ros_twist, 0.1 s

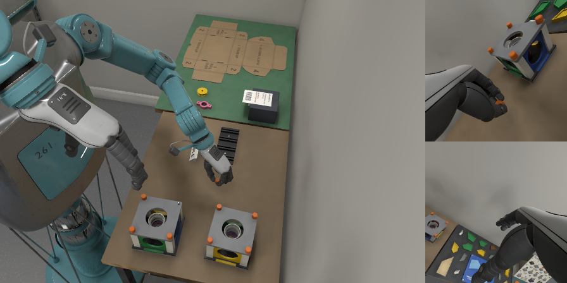R 413 -138 592, 0 0 -100, 100 0 0, 96, tips 15 -12 123, 21 106 124, 4 106 125. L 469 213 103, 0 0 -100, -99 17 0, 7, tips 16 -35 124, 21 -56 125, 4 -58 125. Base. Camera 663 -356 997, -23 61 -76, 92 39 3

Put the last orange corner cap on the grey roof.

right_twist: {linear: {x: 0.000, y: 0.000, z: 0.000}, angular: {x: 0.00, y: 0.00, z: 0.00}}
right_gripper: {position: 0.096}
right_thumb: {thumb_x: 0.000, thumb_y: 0.000, thumb_z: 0.000}
right_index: {index_x: 0.000, index_y: 0.000, index_z: 0.000}
right_middle: {middle_x: 0.000, middle_y: 0.000, middle_z: 0.000}
left_twist: {linear: {x: -0.105, y: -0.210, z: 0.080}, angular: {x: 0.00, y: 0.00, z: 0.00}}
left_gripper: {position: 0.000}
left_thumb: {thumb_x: 0.000, thumb_y: 0.000, thumb_z: 0.000}
left_index: {index_x: 0.000, index_y: 0.000, index_z: 0.000}
left_middle: {middle_x: 0.000, middle_y: 0.000, middle_z: 0.000}
cmd_vel: {linear: {x: 0.000, y: 0.000}, angular: {z: 0.00}}
